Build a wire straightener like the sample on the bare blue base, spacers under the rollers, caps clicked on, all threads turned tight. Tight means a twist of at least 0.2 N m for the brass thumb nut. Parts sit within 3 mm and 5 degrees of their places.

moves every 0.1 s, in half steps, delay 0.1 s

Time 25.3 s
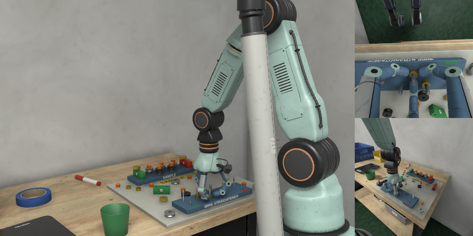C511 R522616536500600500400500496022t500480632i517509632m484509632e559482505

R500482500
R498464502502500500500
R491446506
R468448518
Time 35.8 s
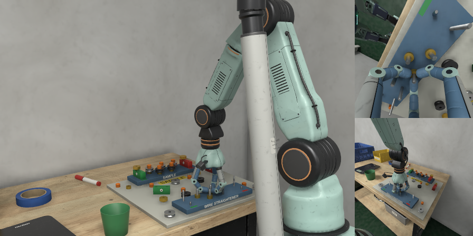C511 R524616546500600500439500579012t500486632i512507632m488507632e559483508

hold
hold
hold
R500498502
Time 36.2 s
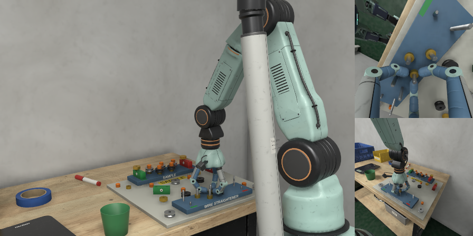C511 R524616546500600500439500579023t500480632i517510632m483510632e559483508

R500486502
R498472502
R489454506
R471444512t500498500i501501500m498501500
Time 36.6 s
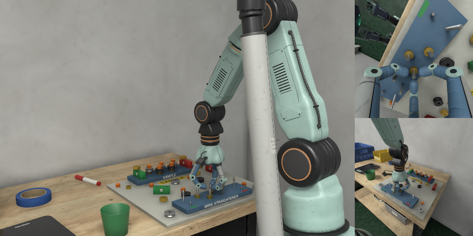C511 R524612546500600500439500579024t500480632i517510632m483510632e560482506

R440460523500494500500
R414482534500484500500
R400496541498474500500
R398500541500470500500
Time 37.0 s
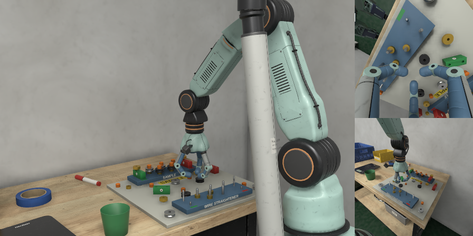C511 R509604552500600500433500574027t500478632i518511633m481511632e558483507

R398500541500466502500t500500501
R400500539500466502500
R400502539502466502500
R400506539502466502500
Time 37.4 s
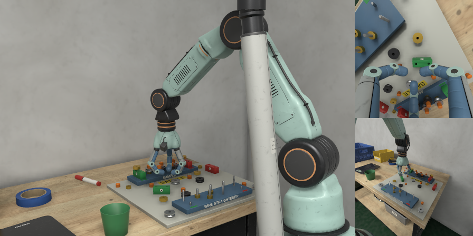C511 R487604560501600499417501555027t500478633i518511633m481511632e544491516

R400510539500466502500
R402514539500468500500
R407524536502468500500
R416534532502468502500
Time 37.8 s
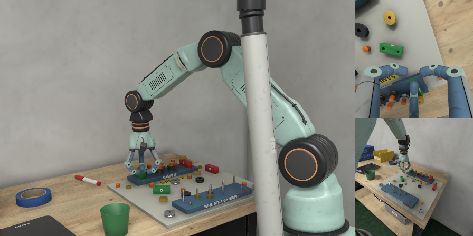C511 R466606569501600499405501533027t500478633i518511633m481511632e530503523

R442536523502472502500
R469536514502478502500
R487524505
R496514501500498502500
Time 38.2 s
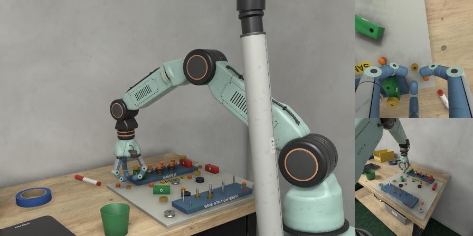C511 R455614573501600500401501514027t500478633i518511633m481511632e520515528

R500506500
hold
hold
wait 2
R500508500
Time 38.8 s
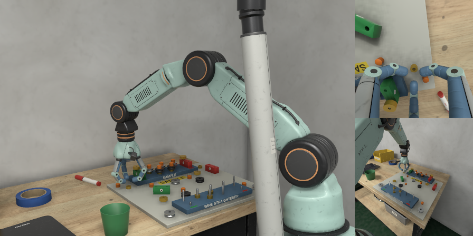C511 R454615573500600500401500514027t500478633i518511633m481511632e519516528

R500516498
R500518498
R500516500
R500514500
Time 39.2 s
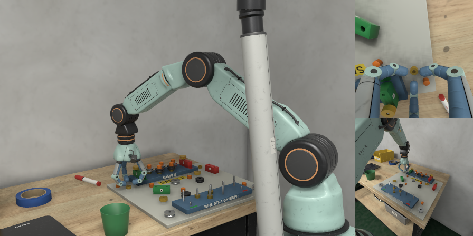C511 R454618573500600500401500514027t500478633i518511633m481511632e518517529

R500512500
R500508500
R500506500
hold
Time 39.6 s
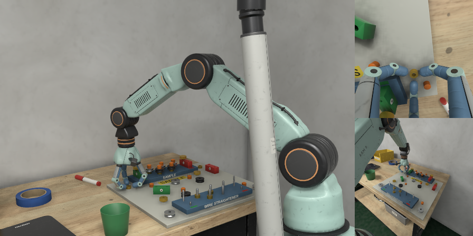C511 R454620573500600500401500514027t500478633i518511633m481511632e518518529

Rt500505500i496497500m504498500
hold
Rt500505500i496497500
Rt500504500i496497500m504498500
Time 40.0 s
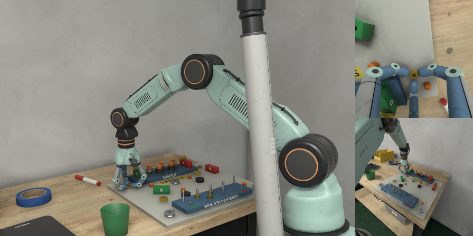C511 R454621573500600500401500514021t500482633i516509633m483510632e518518529

Rt500504500i496498500m504498500
Rt500501500i498499500m504498500
Rt500500499m500499500
Rt500504497i493496495m505496496
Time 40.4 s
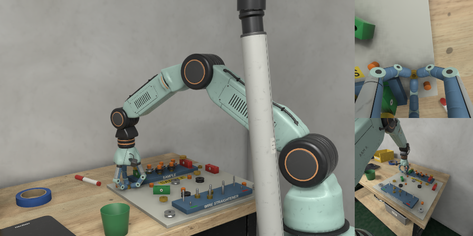C511 R454621573500600500401500514014t500485633i513507633m487508633e518518529

Rt500509494i488493491m511494492
hold
Rt500507496i491495494m509495494
Ri490495493
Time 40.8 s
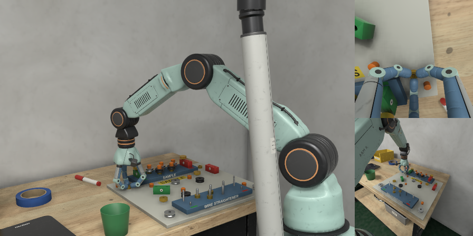C511 R454621573500600500401500514012t500486632i512506632m488508632e518518529

Rt500507495m509494493
Ri489495492
hold
R500494500
R500484500502500500500
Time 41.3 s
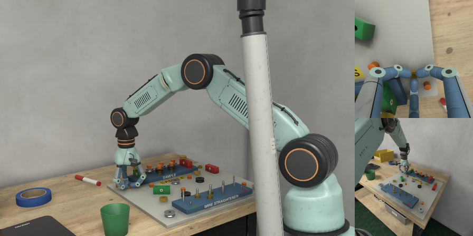C511 R454620573500600500401500514012t500486632i512506632m488508632e518518529

R509466496502498500500
R529442488500496500500
R551436480500494500500
R573450472500492500500t500508495i489494492m510493492
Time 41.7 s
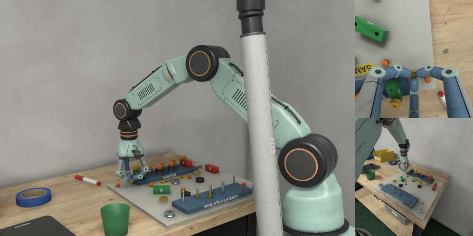C511 R459611571499600501401499512012t500486632i512507632m488508632e522512527

R586466468500492498500
R593478466498492498500t500509494i487493490m511492490
R595486466498492498500t500510493i486492489m513491489
R595490466500492500500i485492488
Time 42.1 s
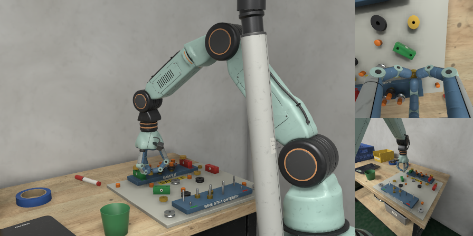C511 R477605564500600501400500506012t500486632i512507632m488508632e535498521

R595494466500492500500
R595498464498490498500
R595500466498490498500
R595500466498492498500
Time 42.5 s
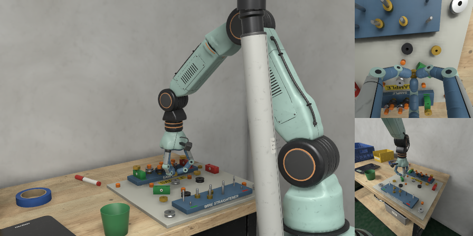C511 R498604557499600501400499499012t500486632i512506632m488507632e548488513

R597502464500492498500t500509494i487493490m512492490
R597502464500490498500t500510493i486492489m513491489
R590504467498490500500i486492488m514491488
R582504470498492500500
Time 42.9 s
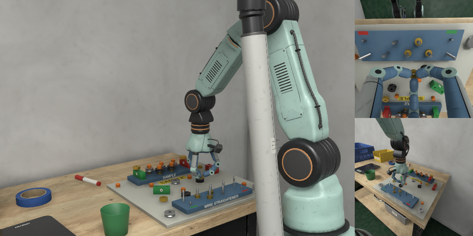C511 R519604549499600501400499492012t500486632i512506632m488507632e561482505

R568506475500494498500
R551506480500494498500
R531506488t500507495i490494492m509493492
R515506495498498498500
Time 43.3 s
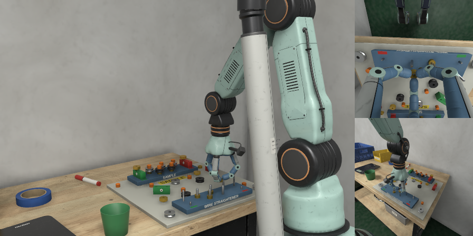C511 R532606544499600501401499488012t500486632i512506632m488507632e568479498

R506506499
hold
hold
hold
hold
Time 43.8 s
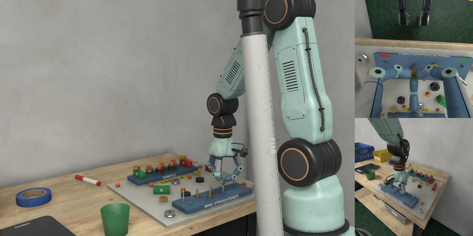C511 R534607544500600500401500487012t500486632i512506632m488507632e569479498

hold
R500502498
R500506498
R500508498
R498508498
R498510500
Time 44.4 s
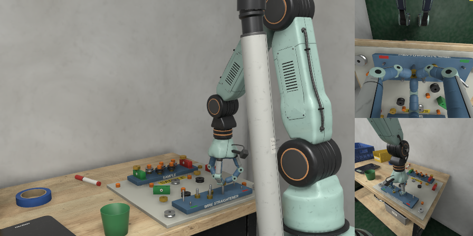C511 R534608544500600500401500487012t500486632i512506632m488507632e568479499

R500510500
R502510500
R500510500
R500510500
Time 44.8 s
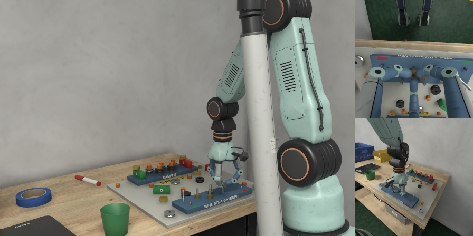C511 R534610544500600500401500487012t500486632i512506632m488507632e567480500

R500508500t500507496i490494493
R500508500
R500510498
R500510498
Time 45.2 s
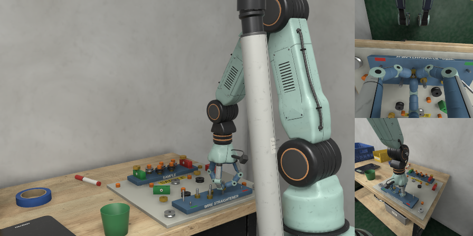C511 R533612544500600500401500487012t500486633i512506632m487507632e566480502

R500510500
R500510500t500508495i491495493
R502510500
R502510500
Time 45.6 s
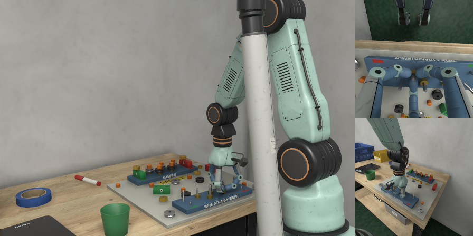C511 R533614544500600500401500487012t500485633i511506632m487506631e564481503

R500510498m510494493
R500508498
hold
R500502500t500509494i489493492m512493491
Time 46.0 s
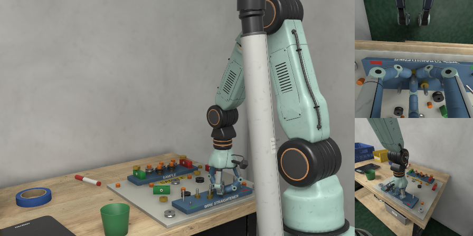C511 R534616544500600500401500487012t500486632i511506632m487507632e563481505

Ri488492490m513492489
Rt500511493i486492489m515492488
Rt500506497i493496495m508495495
Rt500500501i499500500m501500500
Rt500498500i502501500m498501500
Rt500495500i504502500m496502500
Rt500495500i504503500m496503500
Rt500496500i504503500m497502500
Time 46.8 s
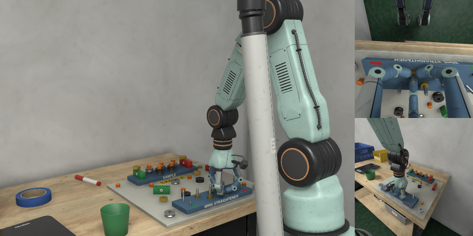C511 R534616544500600500401500487015t500484632i513506632m486507632e563481505

hold
hold
R500494500
R500482500
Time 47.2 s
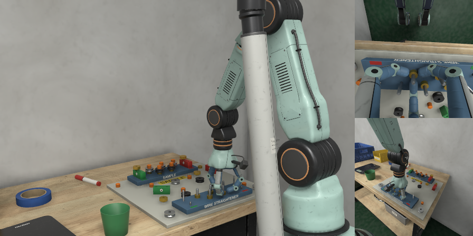C511 R534616544500600500401500487023t500480632i516509632m483509632e563481505

R501464506m500501500
R498446518
R493448544500498502500t500498500i502501500m499502500
R487470575500494502500
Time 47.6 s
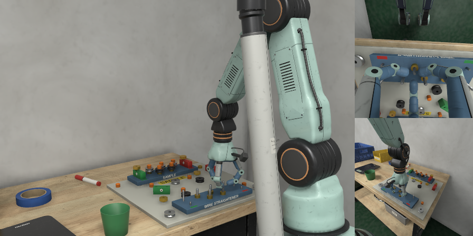C511 R533609545500600500401500487023t500480632i517509632m483510632e567480500

R485490597500490500500
R483498605500488498500
R483500605500486498500
R481500602500484500500
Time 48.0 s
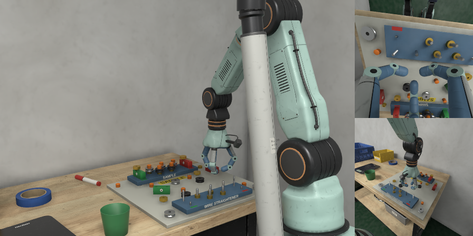C511 R530604564500600500402500481027t500478632i518510632m482511632e562483509

R483500605502482500500
R483502605502484500500
R481502602502484500500
R483504605502484500500
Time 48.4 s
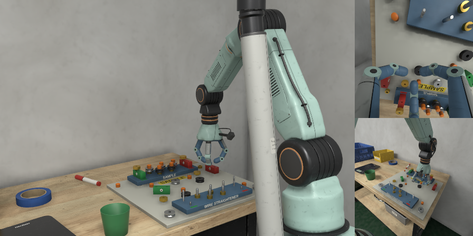C511 R527604587500600499405500469027t500478632i519510632m482511632e557490524

R483508605502484500500
R484514601502484500500
R483520596502484500500
R484528591502484500500
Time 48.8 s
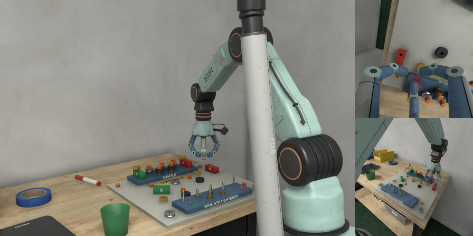C511 R523606609500600499410500457027t500478632i519510632m482511632e552502539

R488534571502486500500
R494536542502490502500
R496530520502494502500
R498518508
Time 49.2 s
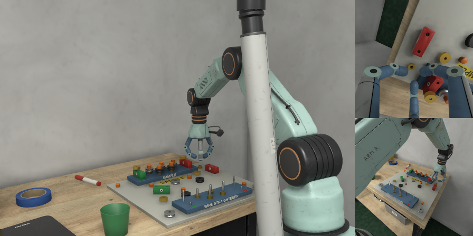C511 R520613625500600499415499448027t500478632i519510632m482511632e549515551

R500508502
R500504500
hold
hold
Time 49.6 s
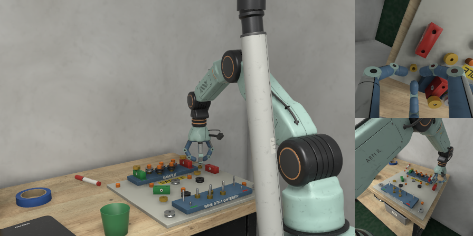C511 R520615626499600500415499447027t500478632i519510632m482511632e549516552

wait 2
R500508500500500498500
R502516498
R502518498
R502514500
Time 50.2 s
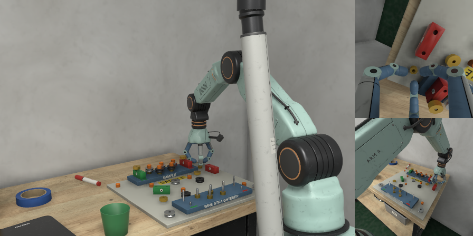C511 R520617625500600500415500447027t500478632i519510632m482511632e548517552

R500514500
R500512500
R500508500
R500504500
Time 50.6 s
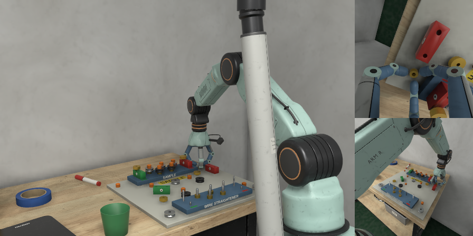C511 R520620626500600500415500447027t500478632i519510632m482511632e548518553

R500502500
Rt500506500i496498500m504497500
hold
hold
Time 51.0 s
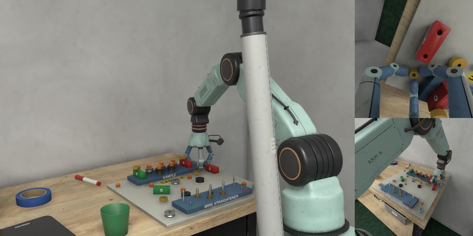C511 R520620626500600500415500447023t500481633i517510632m483510632e548518553

Rt500504500i496498500m504498500
Rt500504500i496498500m504498500
Ri496498500m504498500
Rt500499500i499500500m500499500
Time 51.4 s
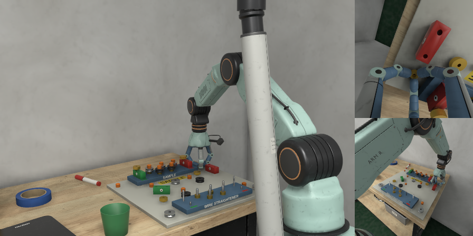C511 R520620626500600500415500447014t500486633i513508633m487508633e548518553

Rt500502498i496497497m504497497
hold
Rt500504498i495497497m505498497
hold
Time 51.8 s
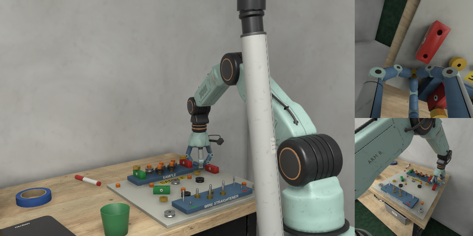C511 R520620626500600500415500447012t500486632i513507632m488506632e548518553

hold
R500490500
R501476496
R504452480
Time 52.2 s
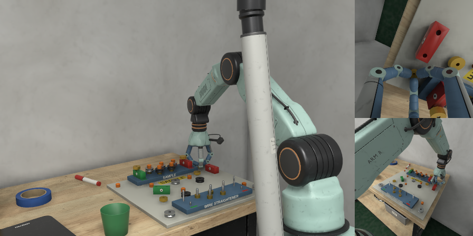C511 R520619625500600500415500447012t500486632i512507632m488507632e548518553

R508436461500498500500t500504498i495496497m505497497
R513440435500492500500t500505497i494496496m506496496
R517456416498488500500
R519472408498482500500t500506496i493495495m508496495
